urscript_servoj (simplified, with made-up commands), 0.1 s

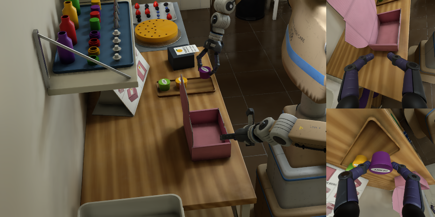R joints 72 77 -104 106 -33 -4 -20, 368 -393 88, 34 30 -89, -67 74 -1, 46, tips 0 -31 146, 0 32 147. L joints 38 69 -62 119 -31 -2 127, 374 205 173, 37 -69 -63, -93 -23 -30, 31, tips 0 24 146, 0 -24 146. Torso joints 588. Base. Camera 660 1454 1237, -4 -81 -59, -99 9 -6
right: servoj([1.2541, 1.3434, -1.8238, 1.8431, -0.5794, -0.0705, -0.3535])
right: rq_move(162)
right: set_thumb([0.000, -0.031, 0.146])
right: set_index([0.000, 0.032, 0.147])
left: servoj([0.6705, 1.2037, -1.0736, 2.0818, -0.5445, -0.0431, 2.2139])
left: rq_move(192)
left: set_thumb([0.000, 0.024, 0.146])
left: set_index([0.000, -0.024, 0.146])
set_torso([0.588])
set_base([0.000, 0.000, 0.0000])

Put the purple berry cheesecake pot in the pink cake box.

right: servoj([1.3343, 1.3226, -1.7689, 1.9576, -0.7274, -0.1003, -0.2798])
right: rq_move(192)
right: set_thumb([0.000, -0.018, 0.143])
right: set_index([0.000, 0.014, 0.143])
left: servoj([0.6714, 1.2024, -1.0736, 2.0800, -0.5459, -0.0428, 2.2141])
set_base([0.000, 0.000, -0.0001])
